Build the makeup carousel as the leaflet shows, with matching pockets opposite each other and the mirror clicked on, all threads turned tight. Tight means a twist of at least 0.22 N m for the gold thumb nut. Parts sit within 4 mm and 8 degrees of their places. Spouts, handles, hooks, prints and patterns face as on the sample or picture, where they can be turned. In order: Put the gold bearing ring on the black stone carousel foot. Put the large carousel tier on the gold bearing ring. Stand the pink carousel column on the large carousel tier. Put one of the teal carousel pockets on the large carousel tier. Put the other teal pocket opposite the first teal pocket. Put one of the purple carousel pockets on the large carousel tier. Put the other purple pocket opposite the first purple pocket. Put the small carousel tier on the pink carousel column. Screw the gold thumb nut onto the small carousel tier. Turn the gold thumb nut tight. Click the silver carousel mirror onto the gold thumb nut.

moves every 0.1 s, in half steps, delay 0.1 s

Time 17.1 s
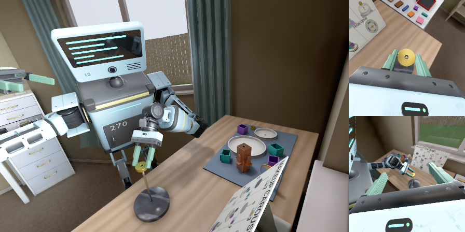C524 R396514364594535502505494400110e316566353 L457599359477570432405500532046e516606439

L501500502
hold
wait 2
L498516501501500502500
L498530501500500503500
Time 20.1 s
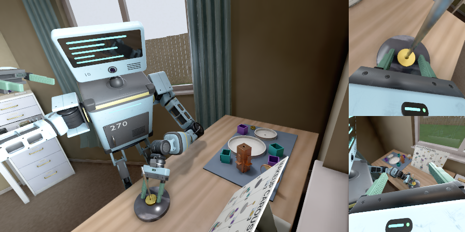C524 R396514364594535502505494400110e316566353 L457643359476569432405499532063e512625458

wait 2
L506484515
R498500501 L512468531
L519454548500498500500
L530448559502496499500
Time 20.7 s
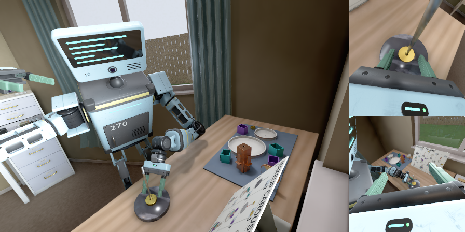C524 R396514364594535502505494400110e316566353 L459637365477569432405499531063e516624461

L553458560504490499500
L577474556506484501495
L591486551507478503500
L595492547507476500495
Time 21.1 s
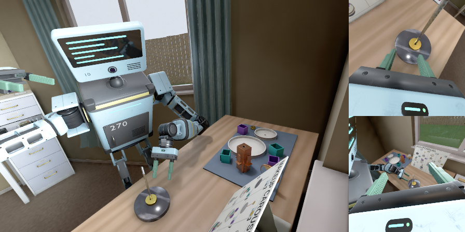C524 R396514364594535502505494400110e316566353 L474630377484572432402498521058e525620473

L598494543507474500500e543470563
L599496545507474500495
L597496546506476501500
L596496544507476503495
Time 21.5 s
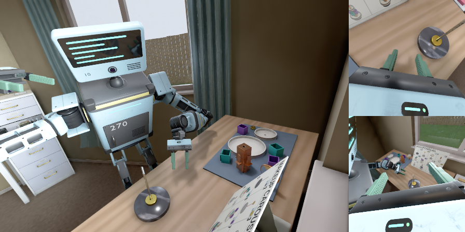C524 R396514364594535502505494400110e316566353 L495629387497575433400497502048e533613487

L597494546507474500500
L597494546507474500495
L596496544507476500500
L597496546507476500495e523446560
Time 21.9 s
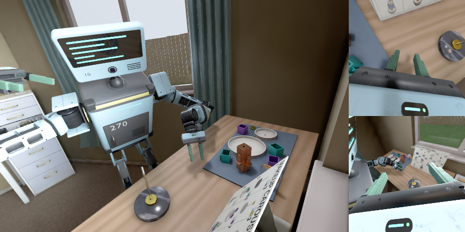C524 R396514364594535502505494400110e316566353 L516628397508578438402497483038e538605501

L597496546507474500500e519444558
L595494547508474501495e514444554
L595494547508474501500
L595496547507476500500
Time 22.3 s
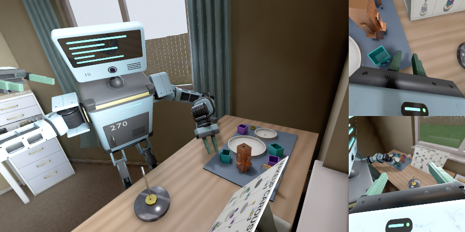C524 R396514364594535502505494400110e316566353 L537626407519581445407498464028e542592513

L597496546507476500500
L595496547506476501500
L589502545506476501500
L577512538506480501497
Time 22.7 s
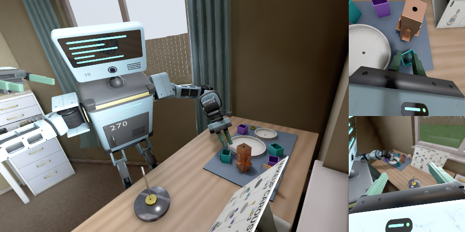C524 R396514364594535502505494400110e316566353 L557626417528583452415499448028e542582521

L549524524504486499497
L520532510
L504522502
L500508500
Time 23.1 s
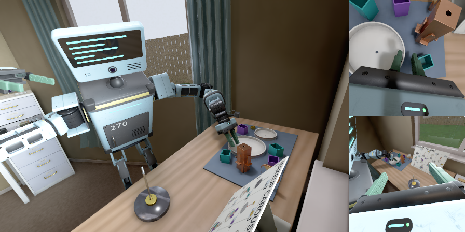C524 R396514364594535502505494400110e316566353 L564631420531584456418500443025e542581522

hold
hold
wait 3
L501516502
L502534503
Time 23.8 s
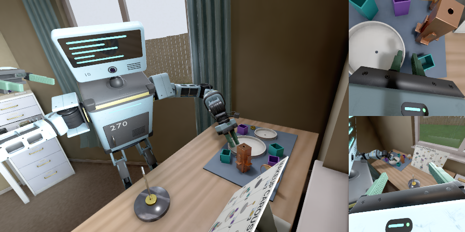C524 R396514364594535502505494400110e316566353 L564631420531584456418500443025e542582522

L501548504
L500550503
L500544500
L500534500
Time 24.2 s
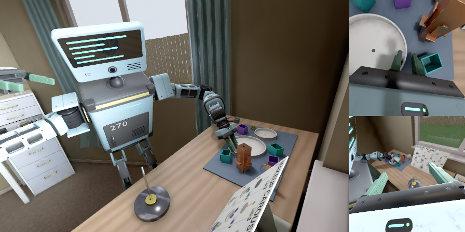C524 R396514364594535502505494400110e316566353 L564641421531584456418501443025e541586522

L502518499
hold
hold
L498500501500500500494
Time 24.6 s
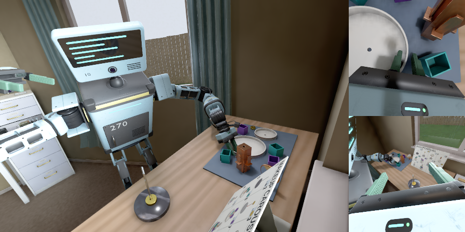C524 R396514364594535502505494400110e316566353 L564644421531584456418501443025e540587521

hold
L500500500500500500494
hold
L500500500500500500495
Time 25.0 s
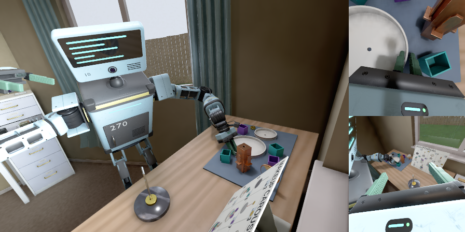C524 R396514364594535502505494400110e316566353 L564644421531584456418501443015e540587521

hold
L500500500500500500497
hold
L500500500500500500497
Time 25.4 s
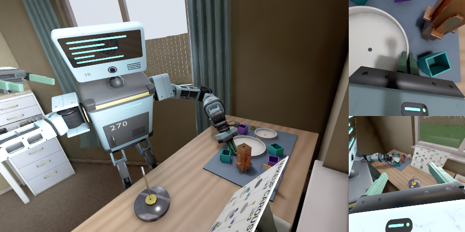C524 R396514364594535502505494400110e316566353 L564644421531584456418501443006e540587522

hold
hold
L500500500502500499504
hold
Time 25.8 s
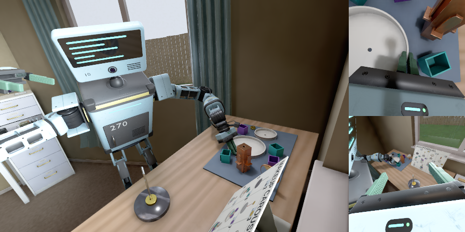C524 R396514364594535502505494400110e316566353 L564644421531584456418500443005e540587522

hold
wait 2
L500478500e506484501
L500454500
L499424498
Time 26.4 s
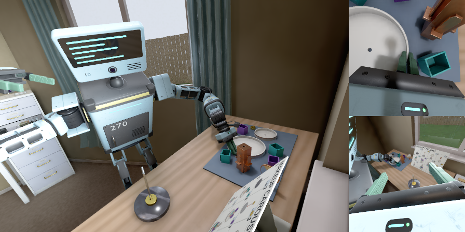C524 R396514364594535502505494400110e316566353 L564642421530584456418499443005e541584522

L492404499
L488394497499504496500
L483396493
L475398489502506496500
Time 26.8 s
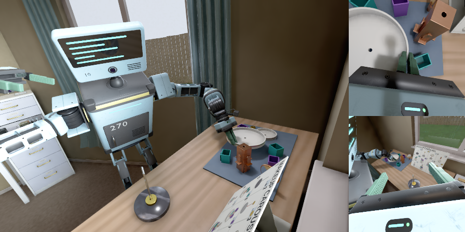C524 R396514364594535502505494400110e316566353 L562622420530584455417499444006e543577522

L464400484502508496500
L446414477500512497500
L432430470500516497500
L417454463500520497500
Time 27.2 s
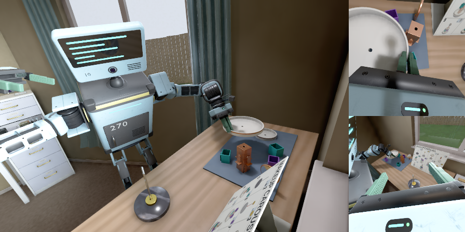C524 R396514364594535502505494400110e316566353 L552603416527584454414499449006e545581513

L406470459500520497500
L402480457499520498500
L402484457499522498500
L402486460500522497500
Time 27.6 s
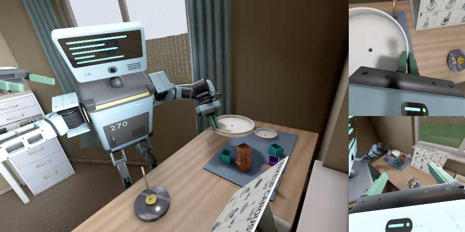C524 R396514364594535502505494400110e316566353 L533597407519584450408499462006e546589496

L402486460500522497500e496514405
L401486458500522497500e497492411
L401486458500522497500e500474414
L403486461500520497500e494472413
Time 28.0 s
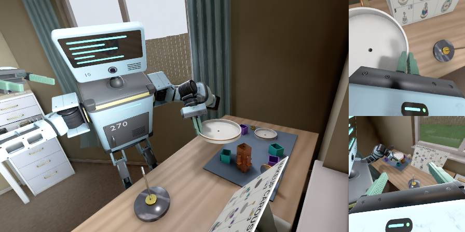C524 R396514364594535502505494400110e316566353 L511595398511584448403499477006e545589477

L402486462500520497500e490472411
L402484460500522497500e482470410
L403486461500522497500e474474408
L403486461498520497500e470464413
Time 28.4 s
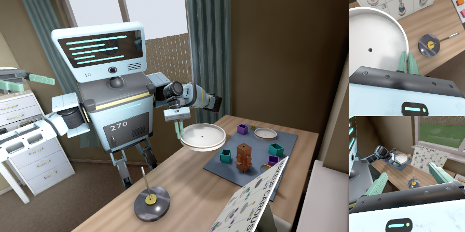C524 R396514364594535502505494400110e316566353 L490592389503585447400499493006e541583457

L403486461498520497500e464466415
L403482461498520497500e451474412
L403486461500520497500e445484414
L403486461500520497500e443484420
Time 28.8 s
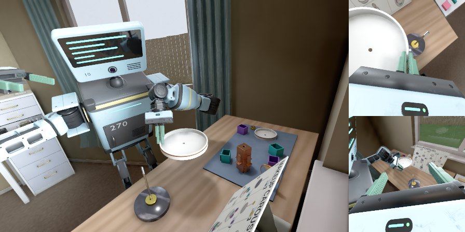C524 R396515364594535502505494400110e316566353 L469590381495584447400499507006e531578439

L403484461499520498500e438482427
L403484461498520497500e437480432
L404486463498520497500
L411498465498518497500
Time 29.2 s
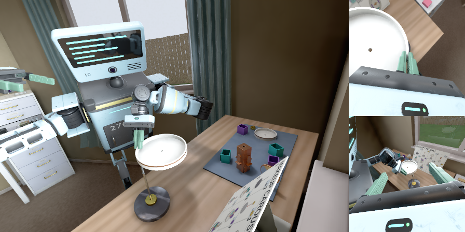C524 R396514364594535502505494400110e316566353 L448588372487585448403499523006e517575425

L426508469498516497500
R500500500 L454522481498510497500
L483528493
L499520498499500498500
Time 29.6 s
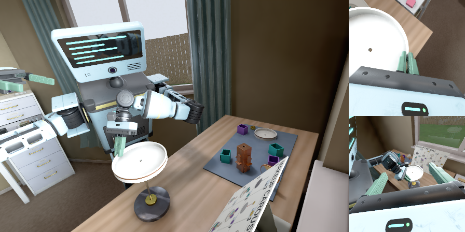C524 R396515364594535502505494400110e316566353 L434591367483585450405500532006e510577420

hold
hold
hold
L501498502497500495500
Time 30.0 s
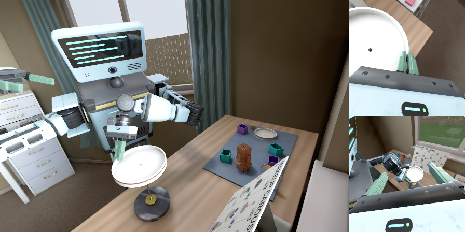C524 R396514364594535502505494400110e316566353 L434593367482585450405499532006e510578420

hold
L503496500
hold
hold
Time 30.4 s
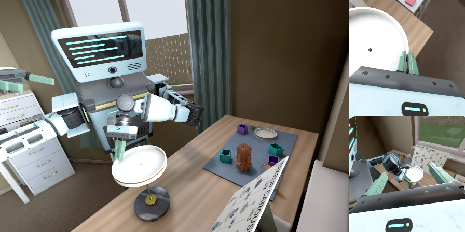C524 R396514364594535502505494400110e316566353 L435593367483584449405500532006e510577420

hold
L503506500498500494500
L503514500497500492500
L502516499
L500512500
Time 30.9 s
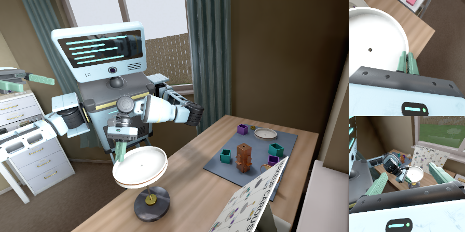C524 R396514364594535502505494400110e316566353 L435596366484584449405502532006e510578421

L501510502
L501510502
hold
hold
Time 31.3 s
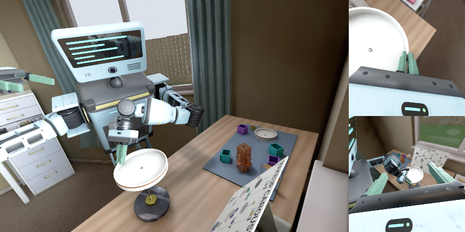C524 R396514364594535502505494400110e316566353 L435598366484584449405502532006e510580421

hold
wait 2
L500514497499498496500
L499532496498496497500
L500534497
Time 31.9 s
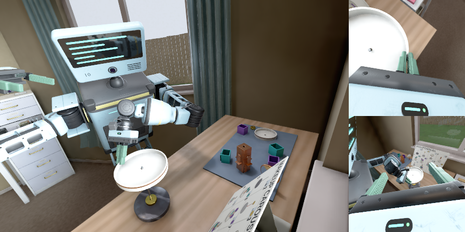C524 R396514364594535502505494400110e316566353 L435601366485585449405503531006e510582421

L500524500
L501512502
hold
hold
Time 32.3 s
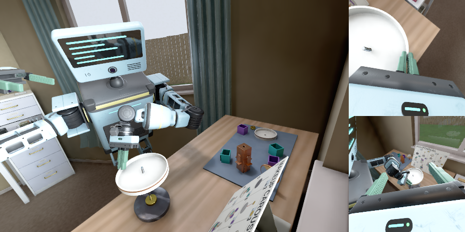C524 R396514364594535502505494400110e316566353 L435605366487584447405505531005e510583422

hold
L502496499
L502492499
L500490500
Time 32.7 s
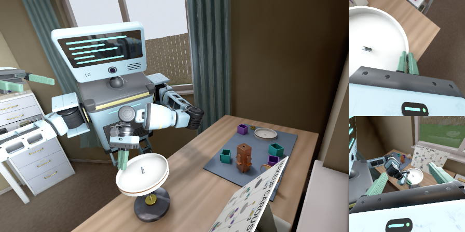C524 R396515364594535502505494400110e316566353 L435605366486584448405502530006e510583422

L498490504
L498494504
L500498503
L501504502499500496500
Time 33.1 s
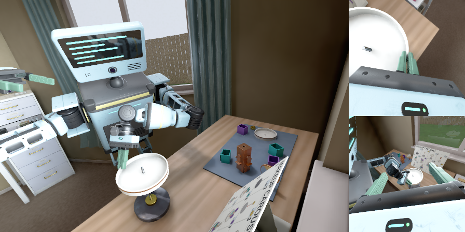C524 R396514364594535502505494400110e316566353 L435604366486584448405503530006e510583422

L501506502
L500504500
hold
hold
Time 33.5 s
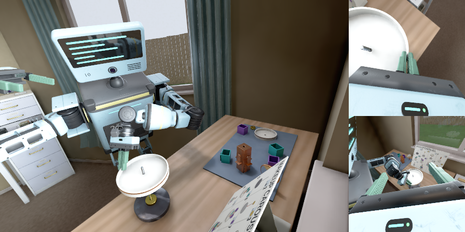C524 R396514364594535502505494400110e316566353 L435606366486584448405503530006e510584422

hold
L501514502
L501536502
L501558502
L501568502
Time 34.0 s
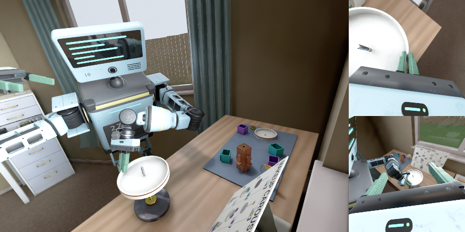C524 R396514364594535502505494400110e316566353 L435611366486584448405503531006e511588424

L501574502
L503574500
L500574500
L500570500
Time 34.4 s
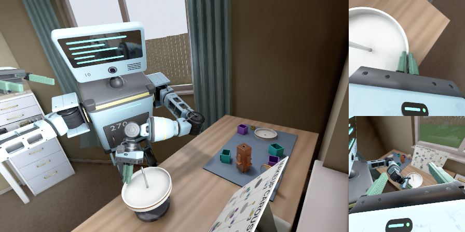C524 R396514364594535502505494400110e316566353 L435628366486584448405503531006e511597428

L501554502
L503536500
L503516500
hold
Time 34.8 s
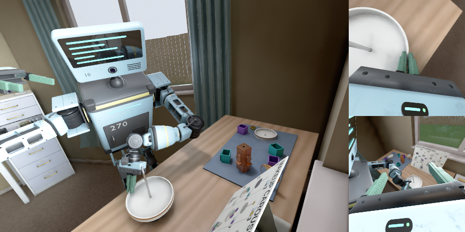C524 R396514364594535502505494400110e316566353 L435639366486584448405503531006e510602431

hold
L500500500500500500514
hold
hold
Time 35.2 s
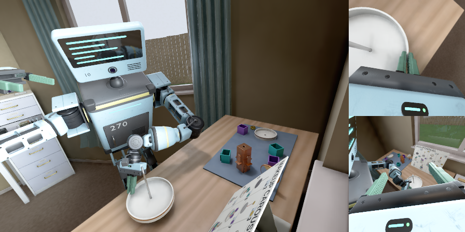C524 R396514364594535502505494400110e316566353 L435639366486584448405503531019e511602431

hold
hold
hold
L500480500
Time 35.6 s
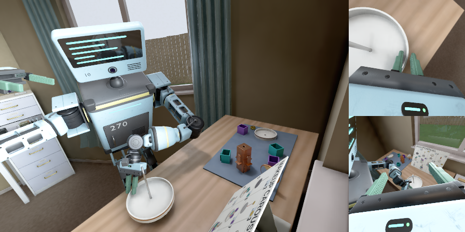C524 R396514364594535502505494400110e316566353 L435639366486584448405503531020e510602431

L498456501
L493430507e499462478
L495422513500498500500e501458477
L532434517500492500500
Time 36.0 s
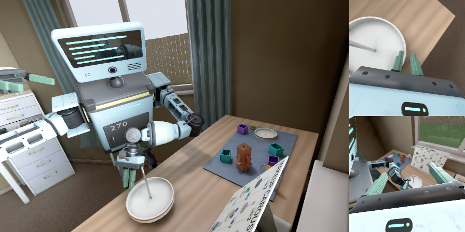C524 R396514364594535502505494400110e316566353 L434626367487584448405503530020e511595427

L576460520500486500500
L600476519500482500500
L603482520500482500540
L602484518500484500540
